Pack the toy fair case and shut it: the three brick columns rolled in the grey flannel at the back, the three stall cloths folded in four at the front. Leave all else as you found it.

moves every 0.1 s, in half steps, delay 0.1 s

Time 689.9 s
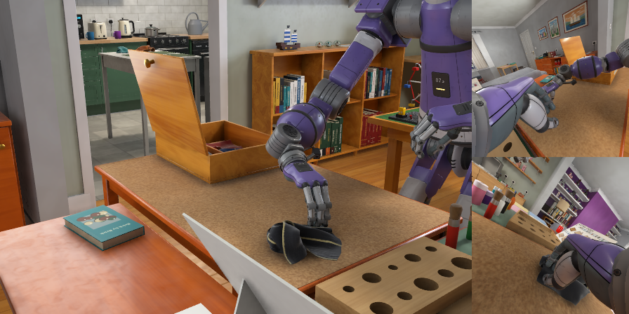C517 R544610482511591460525458413016t515532624i521563625m504563626r488563621e567562583 L600571488474588539596527504017t515469624i521437625m504437625r487436622e704509465

R495502514
R494502523
R493502529
R493502532
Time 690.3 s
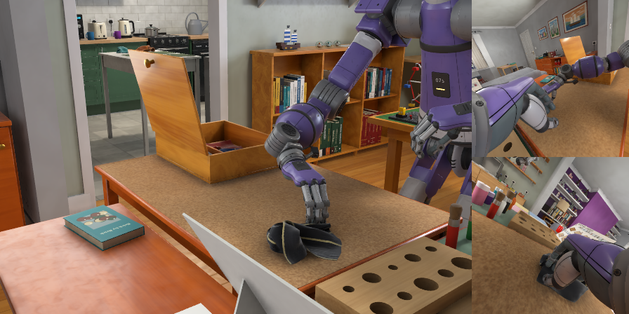C517 R543610486511591459525458413016t515532624i521563625m504563626r488563621e566563587 L600571488474588539596527504017t515469624i521437625m504437625r487436622e704509465

R492502533t500496501
R493502532t500495501
R493502532
R493502532
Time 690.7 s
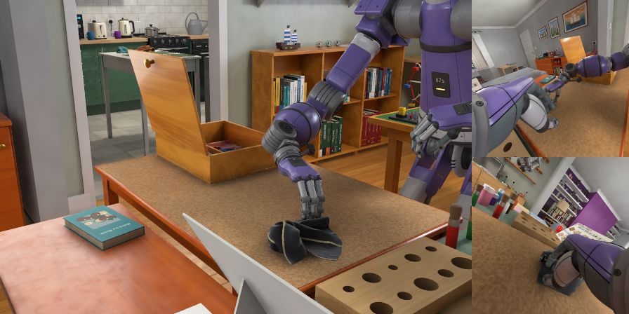C517 R542610492511591459525458413016t515531624i521563625m504563626r488563621e566565593 L600571488474588539596527504017t515469624i521437625m504437625r487436622e704509465

R492502533
R492504533
R495504533t501496501
R495502533
